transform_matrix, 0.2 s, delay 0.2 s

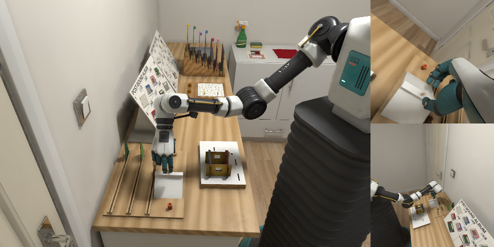R 568 -226 112, 0 0 -100, 42 91 0, 28, tips 15 26 124, 24 68 125, 6 69 125, -10 40 66, -21 39 59. Base. Camera 793 474 810, -31 -76 -57, -92 38 0
matrix: -0.909 0.416 -0.002 0.568 0.416 0.909 -0.004 -0.226 0.000 -0.005 -1.000 0.112; gripper: 0.028; thumb: 0.015 0.026 0.124; index: 0.024 0.068 0.125; middle: 0.006 0.069 0.125; ring: -0.010 0.040 0.066; little: -0.021 0.039 0.059
base: 0.000 0.000 0.000

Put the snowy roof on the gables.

matrix: -0.905 0.425 -0.002 0.568 0.425 0.905 -0.003 -0.225 0.001 -0.004 -1.000 0.100; thumb: 0.015 0.025 0.124; index: 0.024 0.069 0.125; middle: 0.006 0.068 0.125; ring: -0.010 0.040 0.065
